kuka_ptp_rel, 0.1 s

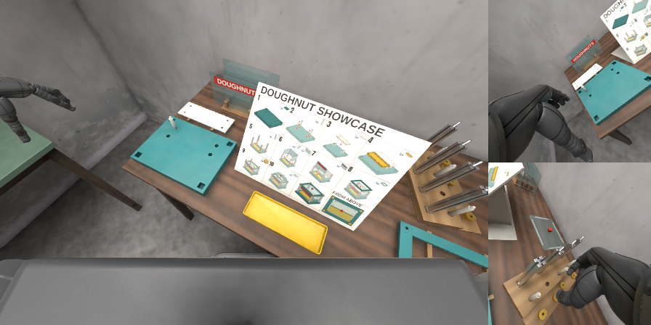R joints 85 122 -86 93 117 -59 -41, 273 -628 215, 1 1 -100, 100 9 1, 19, tips 13 18 104, 13 61 105, 5 36 62, -9 34 55, -18 33 50. L joints 135 102 -110 118 98 -79 -7, 392 409 298, 0 0 -100, -91 42 0, 81, tips 13 10 103, 18 -89 104, 3 -90 105, -11 -90 102, -24 -88 86. Torso joints 700. Base. Head 0 58. Camera 119 0 576, 52 0 -85, 0 -100 0

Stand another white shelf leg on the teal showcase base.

R: PTP_REL {A1 0.59, A2 -0.46, A3 -3.91, A4 -0.14, A5 0.08, A6 3.55, A7 -0.83}
R: GRIP(19.0)
